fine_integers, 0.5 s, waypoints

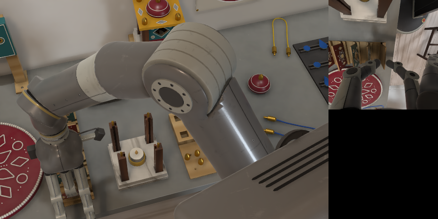R 464 274 915, -12 3 -99, -97 23 12, 14, tips 0 -20 176, 30 121 160, 0 17 178, -30 125 157. Base. Camera -81 334 1931, 50 -29 -82, -49 -87 1
46372,27367,91529,18955,-24029,-1438,1383,0,-1965,17598,3034,12077,16049,0,1747,17783,-3034,12483,15691,0,0,0

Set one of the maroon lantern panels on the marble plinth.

45933,27607,90220,18946,-24038,-1442,1460,0,-2011,17612,3034,12292,15822,0,1786,17796,-3034,12499,15697,9,1,0
